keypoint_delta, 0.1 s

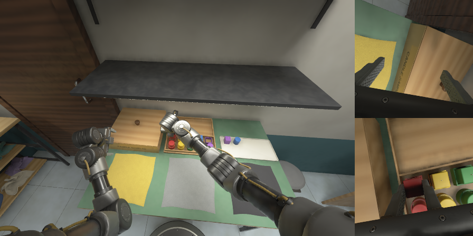R -30 654 506, 4 91 41, 100 0 -8, 32. L -355 613 409, 0 88 48, 0 -48 88, 110. Base. Head 0 46. Camera 1515, 0 72 70, 100 0 0

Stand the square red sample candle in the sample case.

R500504500505500500495500501 L500500500 B500500500 E500500
